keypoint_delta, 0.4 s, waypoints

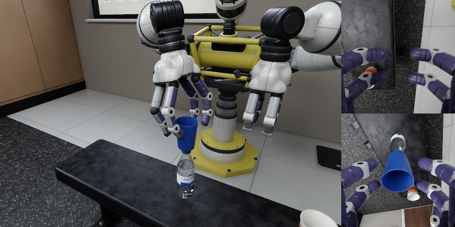R 49 329 611, 18 97 -19, 73 0 68, 93, tips 30 -59 234, 29 59 234, -29 59 234, -29 -59 234. L 310 360 639, 0 100 0, 52 0 85, 46, tips 30 36 211, 29 -36 210, -29 -35 210, -29 36 211. Camera 1070, 0 43 90, 100 1 0

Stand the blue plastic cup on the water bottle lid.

R492457508496500498502500504t500499500i500501500m500501500r500499500 L500500500503500504498500496t500500501m500500500r500499500
